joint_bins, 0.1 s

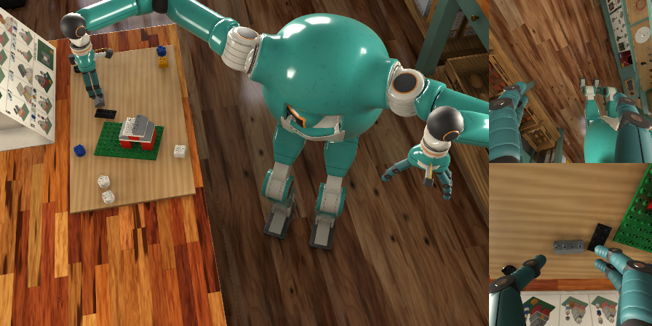R joints -43 68 80 91 93 -101 -57, 177 -692 886, 1 2 -100, 86 50 2, 73, tips 0 -46 146, 12 44 147, -12 44 147. L joints 105 95 -33 121 -58 115 -27, 371 296 1032, 1 0 -100, 0 -100 0, 126, tips 0 75 145, 12 -74 147, -12 -74 147. Torso joints 347. Base. Camera 1152 112 2158, -53 -17 -83, -29 96 -1

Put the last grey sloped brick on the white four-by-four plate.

126 128 126 128 129 132 128 149 128 128 128 128 128 128 128 128 128 128 128 128 128 128 128 128 255 128 128 128 128 128 128 128 128 128 128 128 128 128
